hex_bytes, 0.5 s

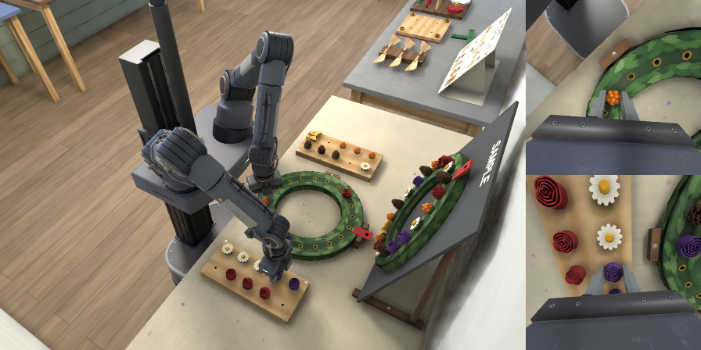R -14 1061 588, 0 100 0, 53 0 85, 33. L -45 1065 877, 1 100 0, 97 -1 23, 26. Base. Camera 1105, -4 73 68, 100 5 0

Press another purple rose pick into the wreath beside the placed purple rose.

80D80668F800800800CEE7FA8017A7800800800A0B800800800
